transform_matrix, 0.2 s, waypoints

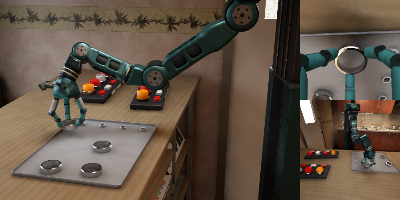R 656 -6 894, 1 0 -100, -73 -68 -1, 52, tips 0 -32 151, 30 18 152, -31 18 152. Base. Camera 390 1317 1405, -1 -95 -31, -100 2 -1
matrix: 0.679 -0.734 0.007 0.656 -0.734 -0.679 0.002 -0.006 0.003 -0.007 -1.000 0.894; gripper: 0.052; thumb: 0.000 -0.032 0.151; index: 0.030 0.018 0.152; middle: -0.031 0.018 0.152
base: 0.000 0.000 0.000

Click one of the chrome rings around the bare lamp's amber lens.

matrix: 0.629 -0.777 0.003 0.639 -0.777 -0.629 0.005 -0.037 -0.002 -0.006 -1.000 0.912; gripper: 0.037; thumb: 0.000 0.009 0.127; index: -0.018 -0.010 0.114; middle: 0.018 -0.010 0.114
